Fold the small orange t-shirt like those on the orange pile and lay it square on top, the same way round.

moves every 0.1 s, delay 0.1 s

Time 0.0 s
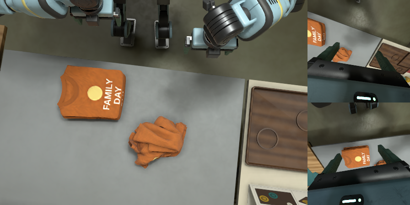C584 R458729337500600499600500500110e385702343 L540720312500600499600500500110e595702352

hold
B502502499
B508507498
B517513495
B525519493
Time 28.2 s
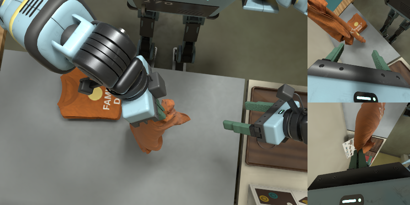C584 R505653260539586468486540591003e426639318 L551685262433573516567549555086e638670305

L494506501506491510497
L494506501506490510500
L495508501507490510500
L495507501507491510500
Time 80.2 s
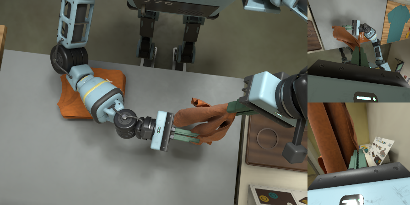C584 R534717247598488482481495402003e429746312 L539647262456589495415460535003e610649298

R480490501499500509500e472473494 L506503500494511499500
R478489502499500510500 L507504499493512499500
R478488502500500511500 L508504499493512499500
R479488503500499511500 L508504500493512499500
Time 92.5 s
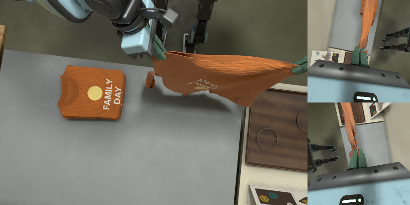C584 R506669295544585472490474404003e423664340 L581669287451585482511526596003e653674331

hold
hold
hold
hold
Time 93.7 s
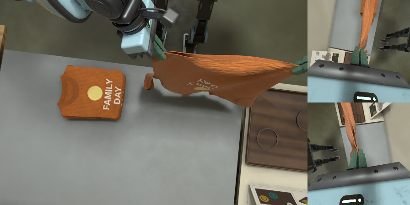C584 R506669295544585472490474404003e423664340 L581669287451585482511526596003e653674331

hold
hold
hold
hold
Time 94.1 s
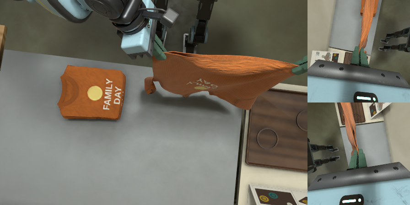C584 R506669295544585472490474404003e423664340 L581669287451585482511526596003e653674331

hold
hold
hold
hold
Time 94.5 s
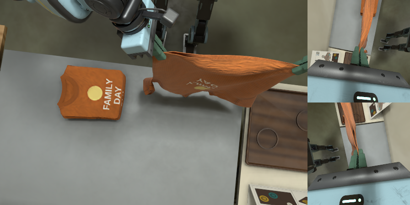C584 R506669295544585472490474404003e423664340 L581669287451585482511526596003e653674331

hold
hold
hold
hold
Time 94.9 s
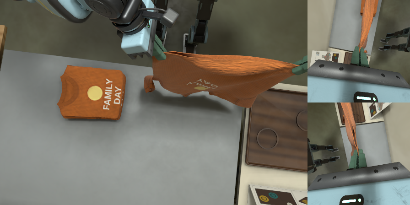C584 R506669295544585472490474404003e423664340 L581669287451585482511526596003e653674331

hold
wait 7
R497500505 L498500505
R494500512500500499500 L495500512501500501500
R490500520501500498500 L492500520
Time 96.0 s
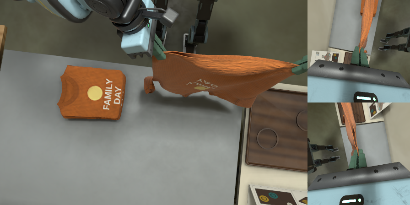C584 R505669296544585472490474404003e422664340 L581669288451585482510526596003e653674331

R487500525 L489501525501501501500
R485501529501499498500 L488501529502501502500
R484502531502499498500 L487502531
R484503531502499498500 L487503531502501502500
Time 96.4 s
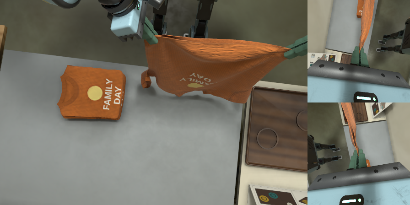C584 R500669306547584473490475404003e415666346 L576669298449584484510525596003e655675333

R485503530502499498500 L487503529503501502500
R486504527502500497500 L489504527503501502500
R487505525502500497500 L490505526502501502500
R488506524502499498500 L490506524502501502500e506500506
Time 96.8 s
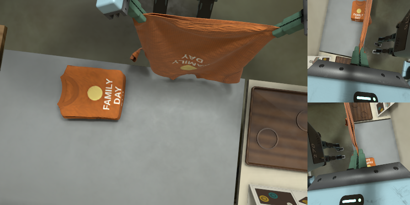C584 R493671319550583475489478403003e406670354 L570671311447583487510522597003e656675334

R490506522501499498500 L491506521502501502500
R492506518501499498500 L493506518502500502500
R493507516502499498500e490505516 L494507516502500502500
R496508513502499497500 L496508513502501502500
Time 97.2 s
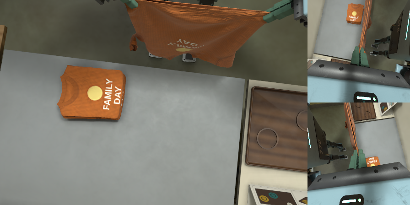C584 R488674328553582477490480403003e400674362 L566674320444582489510520598003e658675336

R497508511502500497500 L497509511502501502500
R498511509502500499500 L498511509503500501500
R498515508503500500500 L499515508503500500500
R499520507503499500500 L499520507503501500500
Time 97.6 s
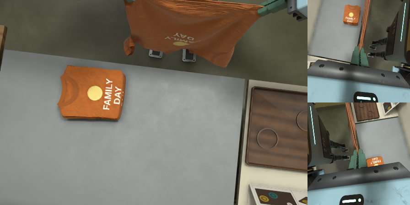C584 R487678333556581480489483402003e396677367 L565678325442581492510517598003e659677338

R499524507503500499500 L499524506503501500500
R499528506503500499500 L499528505503500500500
R499530505503500500500 L500530505503500500500
R499529504502500500500 L500529504503500500500e508510509
